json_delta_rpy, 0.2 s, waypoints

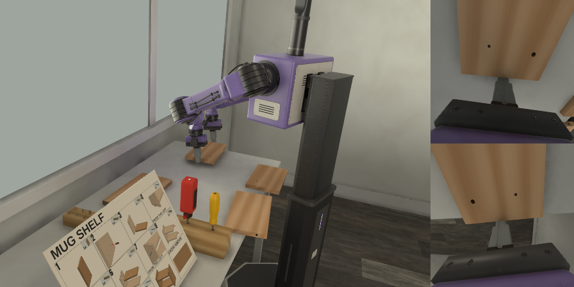R 574 -198 797, -12 -8 -99, 90 41 -14, 0. L 458 54 792, -15 -4 -99, -89 -42 15, 0. Base. Camera -599 1250 1458, 59 -73 -34, -76 -64 7

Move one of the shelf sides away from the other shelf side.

{"right": {"position": {"x": -0.8, "y": 6.6, "z": -17.4}, "rotation": {"roll": 1.2, "pitch": 0.5, "yaw": -3.4}}, "left": {"position": {"x": 22.1, "y": -4.6, "z": -13.8}, "rotation": {"roll": -1.1, "pitch": -1.1, "yaw": -4.0}}}
